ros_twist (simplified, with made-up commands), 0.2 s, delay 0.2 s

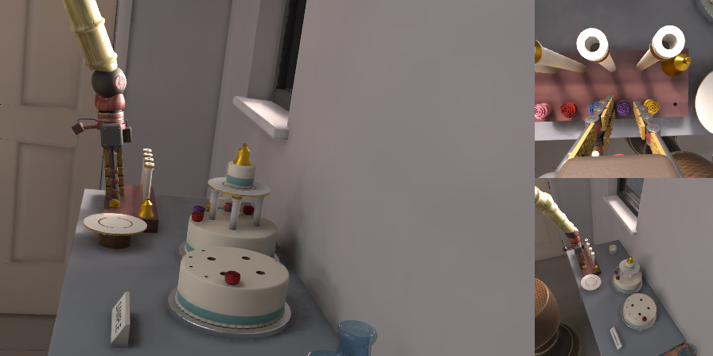R 508 63 61, 13 -6 -99, -37 -93 1, 35. Base. Camera -105 -1398 509, 58 78 -22, 81 -56 15

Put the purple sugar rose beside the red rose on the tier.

twist: {linear: {x: 0.000, y: 0.000, z: 0.000}, angular: {x: 0.00, y: 0.00, z: 0.00}}
gripper: {position: 0.020}
cmd_vel: {linear: {x: 0.000, y: 0.000}, angular: {z: 0.00}}
